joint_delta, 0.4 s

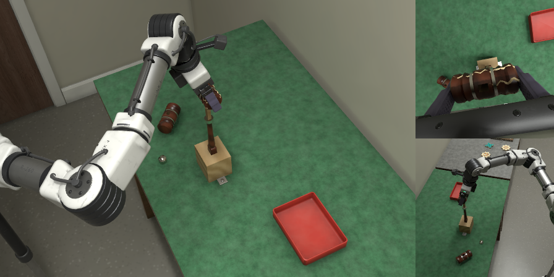R joints 55 100 -73 108 93 -91 47, 756 13 294, 30 4 -95, 15 -99 0, 91. Torso joints 644. Camera 557 -844 1189, 14 62 -77, 95 -30 -8

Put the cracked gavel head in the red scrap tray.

R514488493471485502472490
